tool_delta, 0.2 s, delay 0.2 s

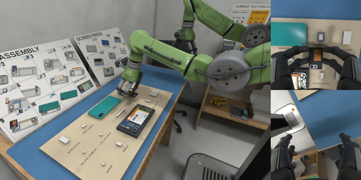R 267 257 785, -1 100 -2, -63 1 78, 126, tips 18 -74 147, 18 74 147, -18 74 147, -18 -74 147. L -37 370 577, -21 97 13, 49 -1 87, 32, tips 18 24 130, 18 -24 130, -18 -25 131, -18 25 131. Base. Camera 1239, 0 53 85, 100 0 0

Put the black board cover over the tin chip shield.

R500500500500500500500 L449411488501500500501t500499499i500500500m500504498r500496499 B500500500
